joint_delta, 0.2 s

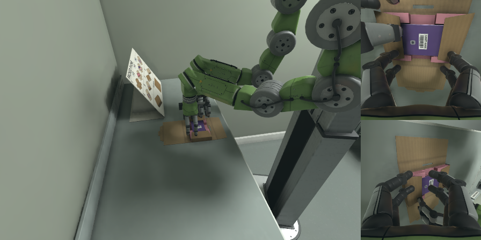R joints 2 -5 9 103 95 -148 -34, 380 -73 49, -14 54 -83, -21 80 56, 32, tips 19 -24 147, 18 24 147, -18 24 147, -18 -23 146. L joints -27 -20 70 46 40 -113 -11, 442 3 40, 1 -6 -100, -25 97 -6, 100, tips 18 63 147, 18 -54 147, -18 -54 146, -18 53 146. Torso joints 814. Base. Camera 346 709 643, 15 -76 -63, -99 -15 -5

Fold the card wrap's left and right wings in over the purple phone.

R493485509520477506537501t500500500i500501500m500501500r500496501 L481531488469479485523498t499496500i500499500m500499500r500501500 B500500500
